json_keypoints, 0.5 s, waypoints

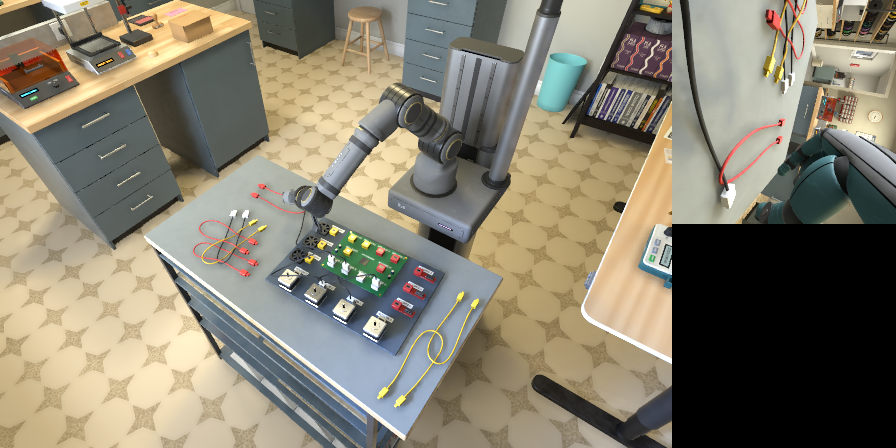R 404 -262 929, -72 -30 -63, 40 -92 -1, 21, tips 13 16 104, 13 62 105, 5 37 62. Base. Camera 1006 405 1758, -51 -45 -73, -62 78 -5
{"arm": {"points": [490.2, -225.3, 1004.6, 396.1, -243.0, 929.4, 412.4, -280.3, 928.9], "thumb": [12.9, 16.3, 104.4], "index": [12.9, 62.4, 105.3], "middle": [5.4, 36.6, 61.9]}, "base": [0.0, 0.0, 0.000]}

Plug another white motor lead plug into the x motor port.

{"arm": {"points": [486.2, -225.7, 992.9, 391.8, -243.6, 918.1, 408.0, -281.1, 917.9], "thumb": [13.0, 16.1, 104.4], "index": [12.9, 62.5, 105.3], "middle": [5.4, 36.6, 62.0]}}
